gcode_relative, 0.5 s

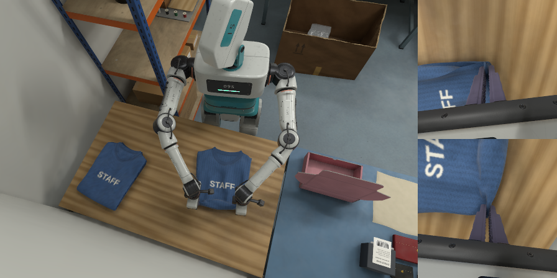R 611 -112 46, 6 1 -100, 100 0 6, 7. L 609 115 46, 6 0 -100, 100 0 6, 8. Base. Camera 835 65 1397, -40 -11 -91, -14 99 -6

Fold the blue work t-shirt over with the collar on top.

T1 G91 G1 X20.6 Y-0.2 Z-14.3 A0.1 B-2.1 C0.1 S7.6
T2 G91 G1 X20.7 Y0.5 Z-14.3 A-0.1 B-1.9 C0.0 S7.9
